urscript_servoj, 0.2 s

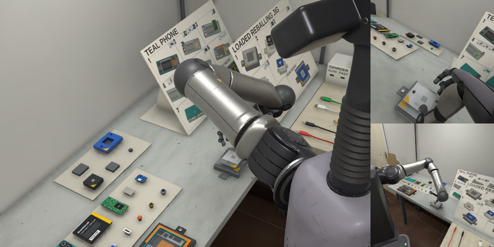R joints 124 69 -95 113 -75 101 59, 1 -479 57, 35 25 -90, 58 -82 0, 35, tips 13 7 92, 13 71 94, 6 37 57, -8 34 52. Torso joints 790. Base. Camera 454 375 900, -27 -74 -61, -92 38 -6
servoj([2.1663, 1.2057, -1.6540, 1.9681, -1.3050, 1.7710, 1.0210])
rq_move(145)
set_thumb([0.013, 0.007, 0.092])
set_index([0.013, 0.071, 0.094])
set_middle([0.006, 0.037, 0.057])
set_ring([-0.008, 0.034, 0.052])
set_torso([0.790])
set_base([0.000, 0.000, 0.0000])

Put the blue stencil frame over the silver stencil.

servoj([2.1631, 1.2033, -1.6596, 1.9657, -1.3120, 1.7802, 1.0243])
set_index([0.013, 0.071, 0.093])
set_middle([0.006, 0.037, 0.062])
set_ring([-0.009, 0.034, 0.055])
set_base([0.000, 0.000, 0.0004])
